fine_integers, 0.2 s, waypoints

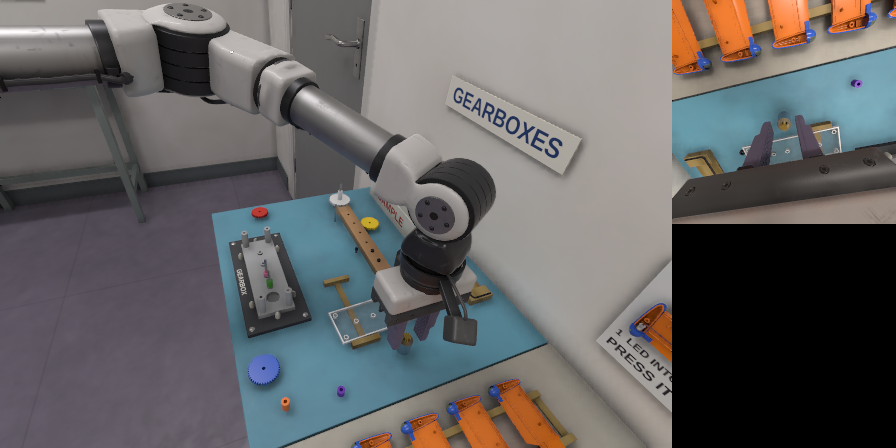R 535 -492 38, 0 0 -100, -75 66 0, 32. Base. Camera 241 -512 444, 70 33 -63, 47 -88 5
53450,-49232,3842,12940,-28594,4,3172,0,0,0

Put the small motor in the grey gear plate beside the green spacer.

53458,-49231,2613,12979,-28651,51,3172,-16,24,1
